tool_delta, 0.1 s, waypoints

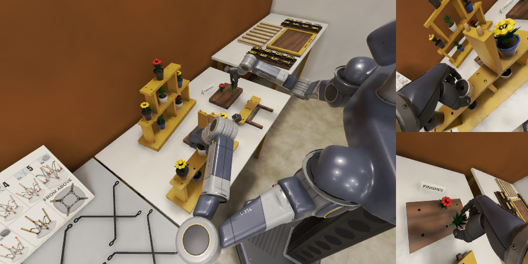R 206 726 1054, -1 100 4, -21 -4 98, 30, tips 15 15 124, 15 76 125, 6 44 66, -10 42 59, -22 40 54. L 5 645 492, 1 100 -1, 67 -2 -74, 28, tips 14 -16 124, 15 -73 125, 6 -45 63, -10 -43 56, -22 -42 51. Base. Camera 846, -2 74 67, 100 2 0

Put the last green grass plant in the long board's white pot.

R513494454500500500486t500506499i501494499m500500500r500500500l501500501 L500500498500500500508t500507500i500491500m500501503r500501502l500501502 B500501500
